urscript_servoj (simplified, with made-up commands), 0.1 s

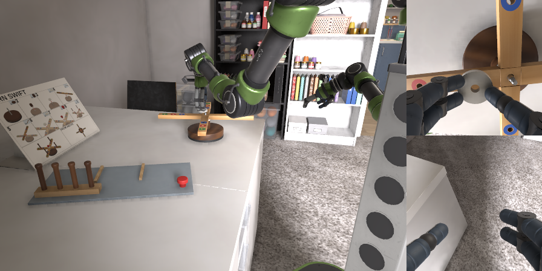R joints 31 -16 126 51 -82 63, 482 -330 146, 68 -18 -71, -26 -97 0, 59, tips 0 -39 145, 12 37 146, -12 37 146. L joints -3 29 85 26 -82 142, 675 143 162, 0 -1 -100, 71 -71 1, 23, tips 0 21 145, 12 -19 147, -12 -20 147. Torso joints 588. Base. Camera -390 728 511, 81 -45 -37, -49 -87 -1
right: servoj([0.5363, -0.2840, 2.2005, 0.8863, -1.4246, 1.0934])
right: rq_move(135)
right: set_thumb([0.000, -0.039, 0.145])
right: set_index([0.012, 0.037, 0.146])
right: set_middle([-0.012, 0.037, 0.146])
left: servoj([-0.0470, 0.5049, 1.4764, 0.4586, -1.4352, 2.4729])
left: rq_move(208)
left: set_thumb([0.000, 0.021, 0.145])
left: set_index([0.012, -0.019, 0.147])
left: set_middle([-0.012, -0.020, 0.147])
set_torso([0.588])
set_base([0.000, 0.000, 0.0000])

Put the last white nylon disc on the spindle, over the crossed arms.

right: servoj([0.5377, -0.2849, 2.2010, 0.8889, -1.4247, 1.0918])
right: rq_move(134)
right: set_index([0.012, 0.038, 0.146])
right: set_middle([-0.012, 0.038, 0.146])
left: servoj([-0.0863, 0.5466, 1.4089, 0.4454, -1.3903, 2.4796])
left: rq_move(238)
left: set_thumb([0.000, 0.007, 0.140])
left: set_index([0.012, -0.008, 0.143])
left: set_middle([-0.012, -0.008, 0.143])
set_base([0.000, 0.000, -0.0004])
